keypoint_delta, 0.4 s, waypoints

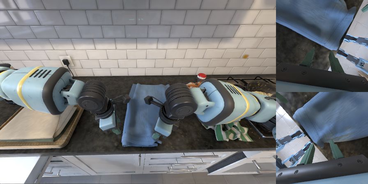R 81 407 210, -16 98 9, 42 -1 91, 47. L -91 413 234, 20 98 8, 22 3 -98, 45. Base. Head 0 42. Camera 1411, 0 67 74, 100 0 0

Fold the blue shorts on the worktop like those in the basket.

R484530489517502484461497497 L531523468486501489516499492 B500500500
